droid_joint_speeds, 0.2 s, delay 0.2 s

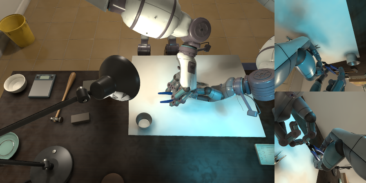R joints 146 17 -116 111 -128 88 -100, 764 10 117, 21 -48 -85, 97 17 15, 27, tips 23 24 154, 22 89 155, 9 55 82. L joints 105 50 -72 92 128 -74 128, 740 84 101, -9 -100 -2, 33 -5 94, 0, tips 24 -48 133, 27 -69 135, 9 -54 85. Torso joints 274. Camera 1100 -86 741, -50 -5 -87, -3 100 -5

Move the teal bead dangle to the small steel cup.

[0.00, 0.26, -0.03, 0.13, -0.20, -0.37, -0.16, 0.89, 0.000, 0.000, 0.000, 0.000, 0.000, 0.000, 0.000, 0.000, 0.000, 0.00, -0.04, 0.00, 0.03, -0.03, 0.04, 0.06, 1.00, 0.000, 0.000, 0.000, 0.000, 0.000, 0.000, 0.000, 0.000, 0.000, 0.000]
